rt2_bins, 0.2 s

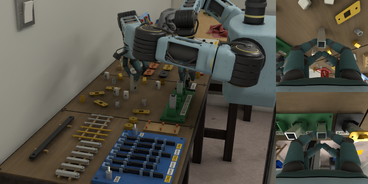R 261 -125 75, -11 0 -99, 1 -100 0, 16, tips 19 -17 131, 19 16 131, -19 6 127, -19 -6 127. L 458 -121 68, -12 -19 -97, 84 -54 0, 13, tips 19 13 131, 19 -16 131, -19 -5 127, -19 7 128. Base. Camera 90 1297 573, 23 -90 -37, -97 -26 2

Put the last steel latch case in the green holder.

0 128 128 128 128 128 128 252 128 123 130 128 135 131 128 131 130 128 126 129 124 131 131 128 128 132 255 128 128 128 128 128 128 128 128 128 128 128 128 128 128 128
